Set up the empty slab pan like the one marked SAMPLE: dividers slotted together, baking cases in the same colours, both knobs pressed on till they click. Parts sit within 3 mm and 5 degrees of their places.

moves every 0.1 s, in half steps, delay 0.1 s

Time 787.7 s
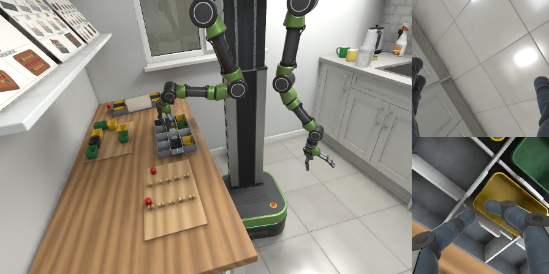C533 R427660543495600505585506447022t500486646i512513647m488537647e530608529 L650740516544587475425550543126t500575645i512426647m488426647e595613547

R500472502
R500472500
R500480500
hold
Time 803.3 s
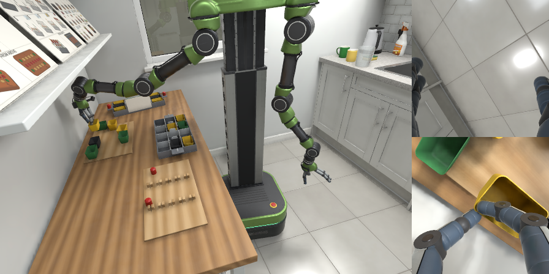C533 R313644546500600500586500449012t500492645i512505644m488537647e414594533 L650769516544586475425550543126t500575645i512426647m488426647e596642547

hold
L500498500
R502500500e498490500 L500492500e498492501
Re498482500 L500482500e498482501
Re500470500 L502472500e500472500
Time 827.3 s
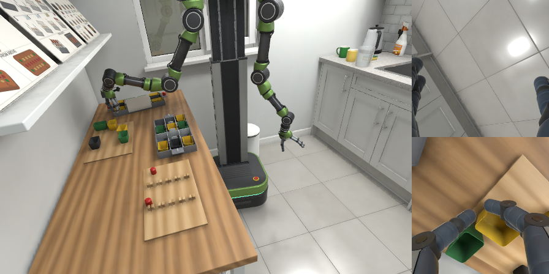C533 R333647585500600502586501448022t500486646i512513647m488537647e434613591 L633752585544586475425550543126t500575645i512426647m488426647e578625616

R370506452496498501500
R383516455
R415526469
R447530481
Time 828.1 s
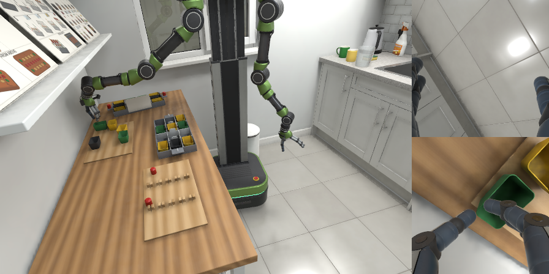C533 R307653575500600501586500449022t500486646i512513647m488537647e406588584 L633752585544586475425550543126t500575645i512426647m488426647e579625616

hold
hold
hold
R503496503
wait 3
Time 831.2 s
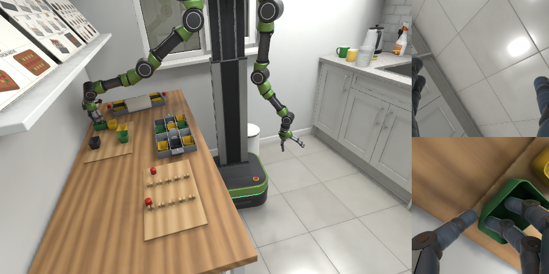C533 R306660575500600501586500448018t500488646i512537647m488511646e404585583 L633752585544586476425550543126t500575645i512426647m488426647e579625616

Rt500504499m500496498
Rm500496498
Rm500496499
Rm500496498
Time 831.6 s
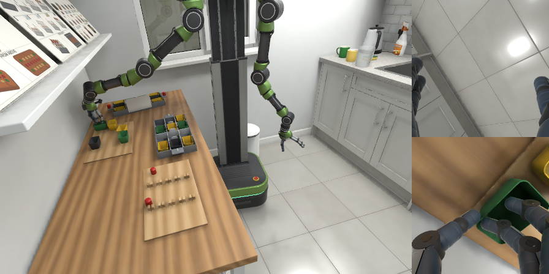C533 R306660575500600501586500448012t500492645i512537647m488506645e404585583 L633752585544586476425550543126t500575645i512426647m488426647e579625616

hold
Rt500502500
hold
Rt500503499
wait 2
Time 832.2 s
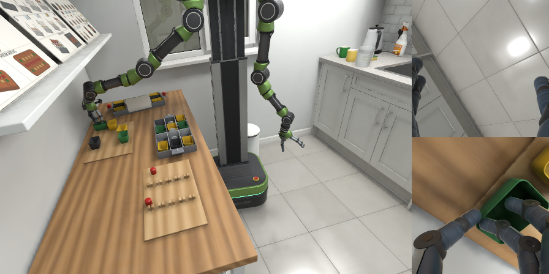C533 R306660575500600501586500448011t500492645i512537647m488506644e404585583 L633752585544586476425550543126t500575645i512426647m488426647e579625616

R502482500
R502464500
R502438500
R503422503
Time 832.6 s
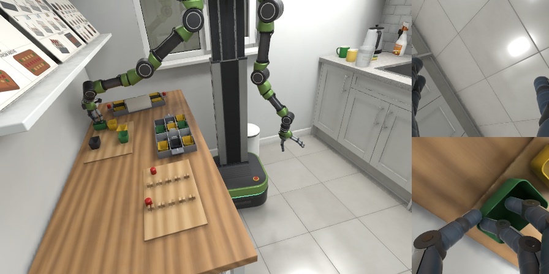C533 R306658575500600501586500448011t500493645i512537647m488506644e405586584 L633752585544586476425550543126t500575645i512426647m488426647e579625616

R503422503
R501434502
R502458500
R502478500
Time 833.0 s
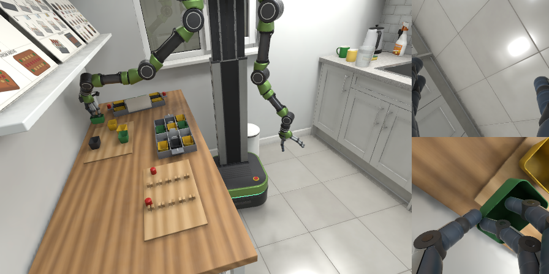C533 R306647576500600501586501449011t500493645i512537647m488506644e406588584 L633752585544586476425550543126t500575645i512426647m488426647e579625616

hold
hold
hold
R510484494498498500500
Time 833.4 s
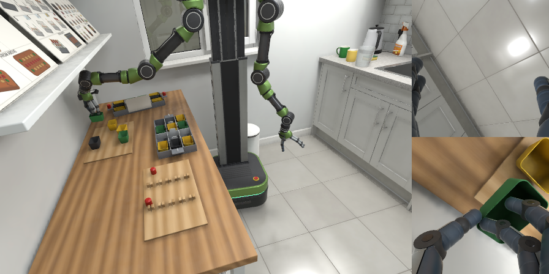C533 R306644575500600501586500448011t500493645i512537647m488506644e406588584 L633752585544586476425550543126t500575645i512426647m488426647e579625616

R518470484498494500500
R541458457500486500500
R565458429500476500500
R586464399500468500500
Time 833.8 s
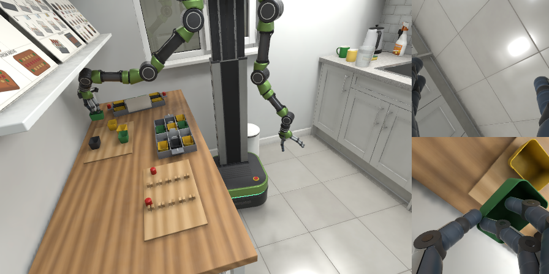C533 R310640572500600500588500452011t500493645i512537647m488506644e408591583 L633752585544586475425550543126t500575645i512426647m488426647e579625616

R600472384500464500500
R608480378500462500500
R610486377500462500500
R608494378499462498500
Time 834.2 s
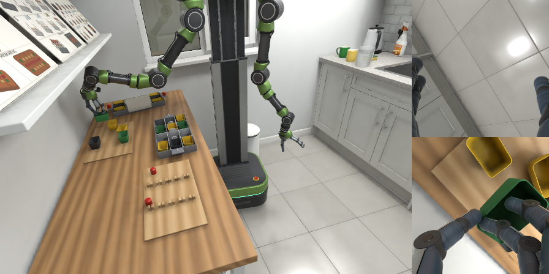C533 R328635550499600500596501474011t500493645i512537647m488506644e423603576 L633752585544587476425550543126t500575645i512426647m488426647e579625616

R605500381499462498500
R599510388499464498500
R590518400500468498500
R568528424498476500500
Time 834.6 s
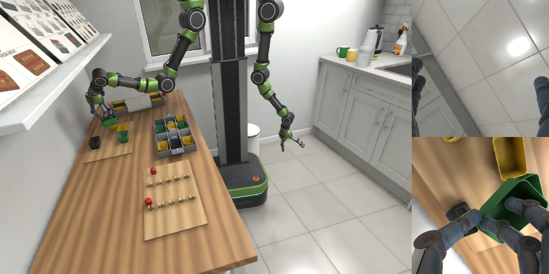C533 R343636533500600500600500492011t500493645i512537647m488506644e430607572 L633752585544587476425550543126t500575645i512426647m488426647e579625616

R545532451498484500500
R522526479
R510514492
hold
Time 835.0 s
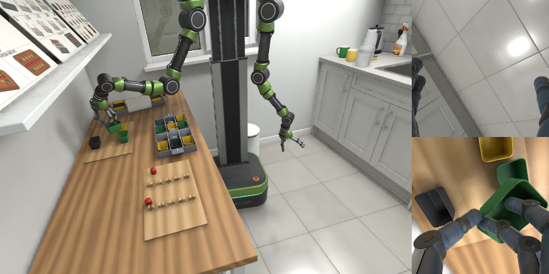C533 R350641524500600500600500501011t500493645i512537647m488506644e436610570 L633752585544586476425550543126t500575645i512426647m488426647e578625616

hold
hold
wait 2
R501498504 L501494502
Re502490500 L501488502e500488500
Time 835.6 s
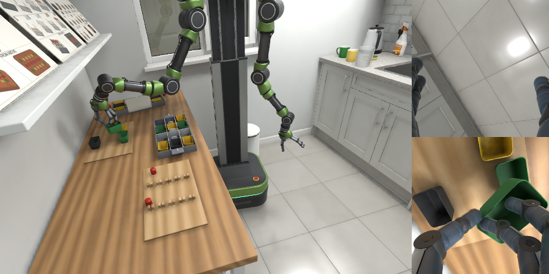C533 R350641524500600500600500501011t500493645i512537647m488506644e437610570 L633752585544586476425550543126t500575645i512426647m488426647e578625616

R501500502e503482503 L500480502e500480500
Re505474503 L500474500e504470499
Re507470504 L502468500e502466499
Re507466504 L502462500e502460499
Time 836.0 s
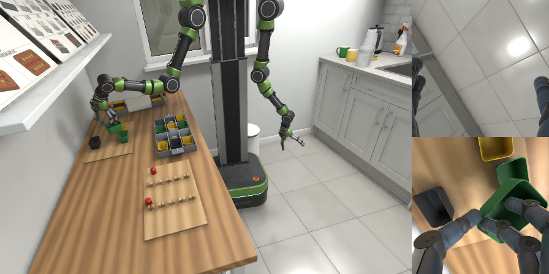C533 R350641524500600500600500501011t500493645i512537647m488506644e437608571 L633748585544586476425550543126t500575645i512426647m488426647e578622617

Re507460504 L501456502e500456500
Re507456506 L501452502e500450500
Re507454504 L501448502e500448500
Re507452504 L502446500e500446500
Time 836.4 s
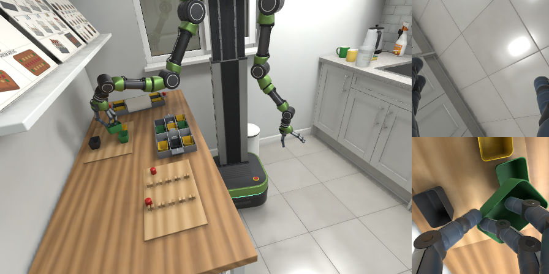C533 R350641524500600500600500501011t500493645i512537647m488506644e438602572 L633741585544586476425550543126t500575645i512426647m488426647e578615617

Re507450504 L500444500e498446501
Re505450503 L500444500e498446501
Re503448503 L500444502e498446501
Re503448503 L501446502e500446500
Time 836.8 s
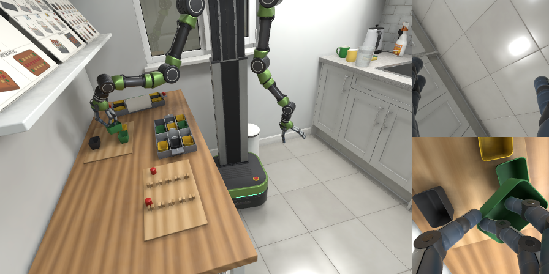C533 R350641524500600500600500501011t500493645i512537647m488506644e439591572 L633731585544586476425550543126t500575645i512426647m488426647e578604617

Re502446500 L501450502e502446499
Re502450500 L501454502e505450497
Re500454500 L502458500e505456497
R503496503e500462500 L502464500e502462499
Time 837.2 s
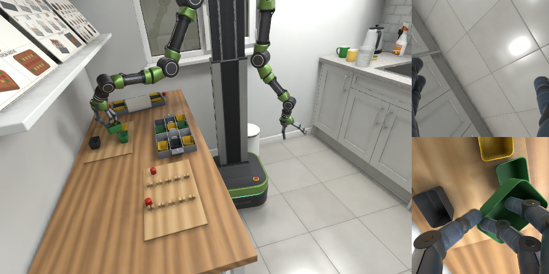C533 R350641524500600500600500501011t500493645i512537647m488506644e439585572 L633723585544586476425550543126t500575645i512426647m488426647e578597617

Re500468500 L502470500e500470500
L501476502e500478500
R501496502 L501484502e498484501
hold
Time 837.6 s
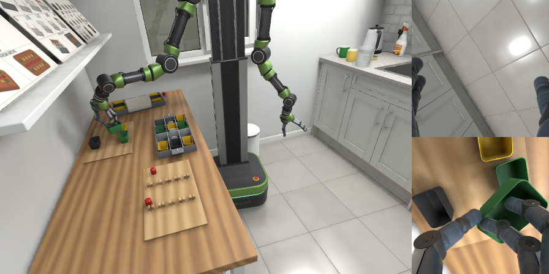C533 R350641524500600500600500501011t500493645i512537647m488506644e439578572 L633718585544586476425550543126t500575645i512426647m488426647e579591616

hold
hold
R520496501500494500500
R544496498500488500500
R583494496498476500500
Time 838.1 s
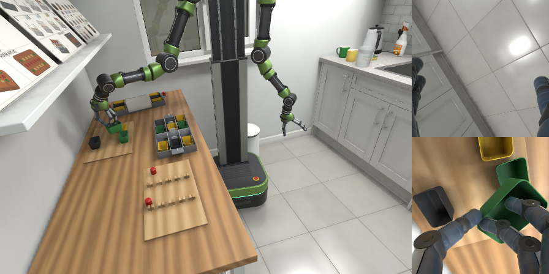C533 R350641524500600500600500502011t500493645i512537647m488506644e440578573 L633718585544586476425550543126t500575645i512426647m488426647e578591616

R615492493498468501500
R646492492498458501500
R663492490498454500500
R671492490496452499500
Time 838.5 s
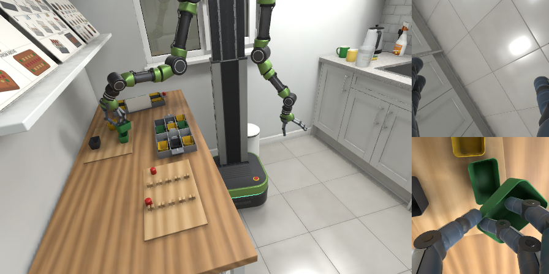C533 R370640522499600499598501521011t500493645i512537647m488506644e458587582 L633718585544586476425550543126t500575645i512426647m488426647e578591616

R672492488496450499500
R672494488496450499500
R672494488496450499500
R672494488496450499500
